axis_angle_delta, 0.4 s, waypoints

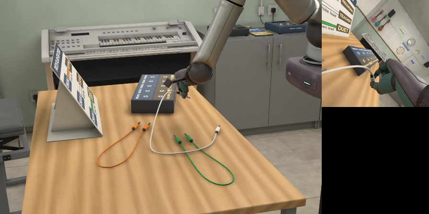R 481 -212 114, -12 -47 -88, 16 -88 45, 1, tips 15 36 124, 16 59 125, 7 45 63, -10 43 56, -22 42 51. Base. Camera 872 1288 615, -19 -92 -34, -98 21 -3

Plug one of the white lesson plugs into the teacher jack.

position: 1.9 -4.9 2.0; rotation: -0.02 -0.68 -0.73 28.9; gripper: 0.0; thumb: 0.2 1.6 -0.6; index: 0.2 -1.6 -0.6; middle: 0.0 -0.1 0.0; ring: 0.0 -0.1 0.0; little: 0.1 0.0 0.0
base: 0.0 0.0 0.0
